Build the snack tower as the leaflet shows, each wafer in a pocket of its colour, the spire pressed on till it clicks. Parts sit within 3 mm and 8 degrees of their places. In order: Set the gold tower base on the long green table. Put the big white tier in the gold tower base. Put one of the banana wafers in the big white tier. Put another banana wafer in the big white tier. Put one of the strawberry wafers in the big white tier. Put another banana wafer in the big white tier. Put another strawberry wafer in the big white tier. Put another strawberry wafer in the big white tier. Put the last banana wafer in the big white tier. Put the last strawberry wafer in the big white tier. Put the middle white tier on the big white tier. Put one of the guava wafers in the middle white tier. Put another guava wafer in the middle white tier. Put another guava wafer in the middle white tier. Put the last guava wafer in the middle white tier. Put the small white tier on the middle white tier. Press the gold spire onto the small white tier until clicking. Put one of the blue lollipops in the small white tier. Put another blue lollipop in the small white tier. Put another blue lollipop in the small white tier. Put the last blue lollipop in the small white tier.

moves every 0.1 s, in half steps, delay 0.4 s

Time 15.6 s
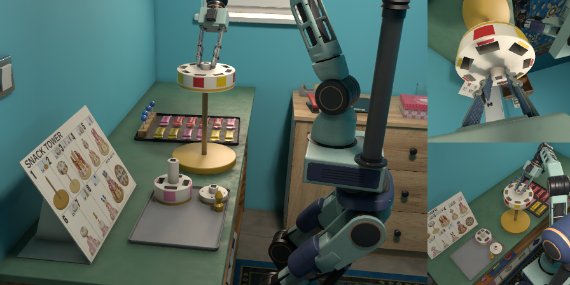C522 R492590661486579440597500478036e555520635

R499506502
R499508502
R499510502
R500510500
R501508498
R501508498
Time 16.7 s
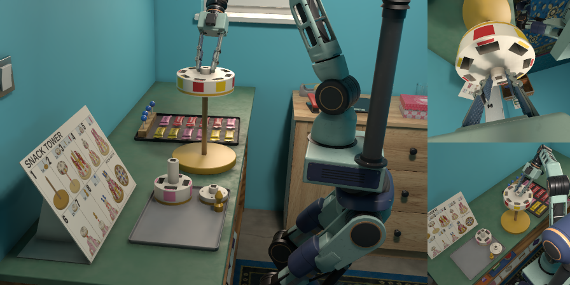C522 R492594661486579440597500478036e555521635

R500506500
hold
hold
R500530500
R500564500
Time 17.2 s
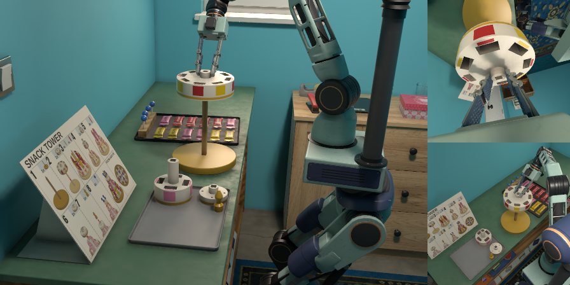C522 R492597661486579440597500478036e554521636

R500582500
R500582500
R500582500
R500582500e473520514
R500582500e470524515
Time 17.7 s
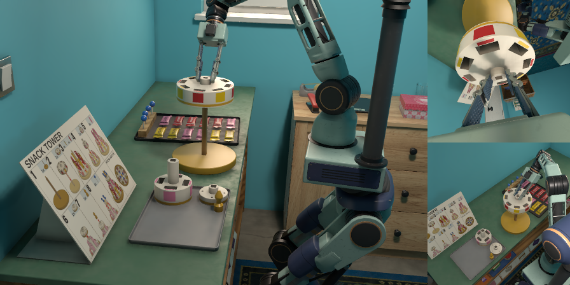C522 R492607661486579440597500478036e552523638

R500582500
R500582500
R500582500
R500580500
R500572500
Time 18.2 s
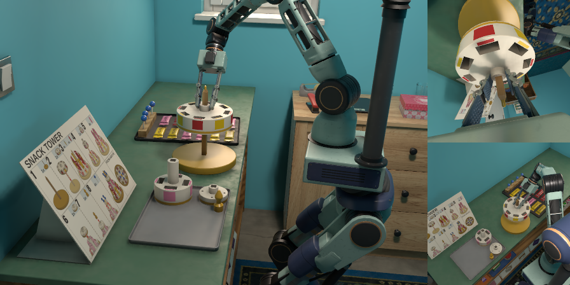C522 R492630661486579440597500478036e544530643

R500552500
R500528500
R500510500
hold
hold
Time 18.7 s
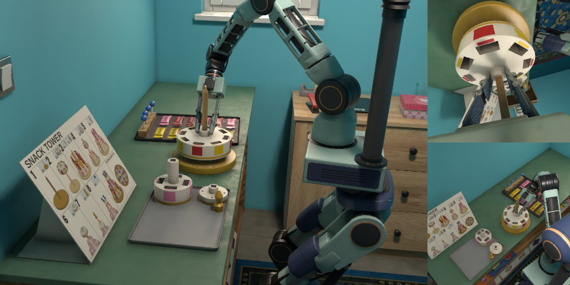C522 R492652661486579440597500478036e537538650

R500498500500500500500
hold
hold
hold
R500500500500500500522
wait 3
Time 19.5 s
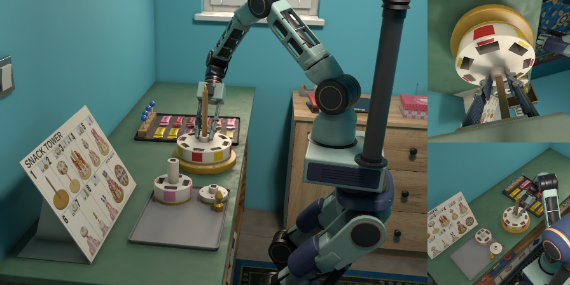C522 R492654661486579440598500478036e537539650

hold
hold
R502492507
R505474522
R510456536502500501487
R509446543504500501500
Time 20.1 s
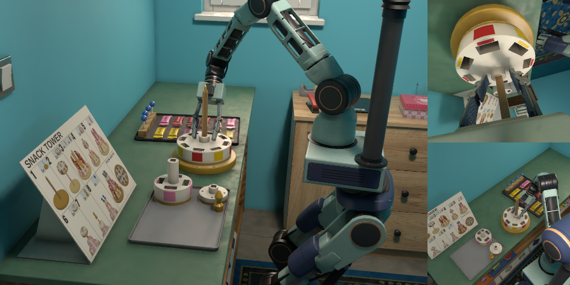C522 R492654661486579440598500478058e537539650

R496448553517498495500
R467458576544496490500
R436472592568494486500
R416494589579492484500e448502422
R404512584585492484500e428520411
